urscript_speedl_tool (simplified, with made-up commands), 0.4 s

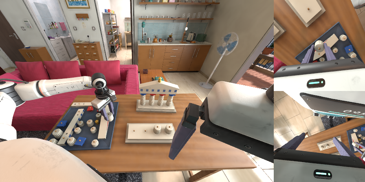R 138 219 41, 0 100 0, -87 0 49, 128. L -176 479 364, 0 100 0, -49 0 -87, 41. Base. Camera 593, 0 61 79, 100 0 0

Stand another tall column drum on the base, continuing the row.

right: speedl(in_tool([0.000, 0.000, 0.000, 0.00, 0.00, 0.00]), a=5)
right: rq_move(0)
left: speedl(in_tool([0.228, -0.063, 0.000, -0.01, 0.01, -0.07]), a=5)
left: rq_move(199)
set_base([0.000, 0.000, 0.000])
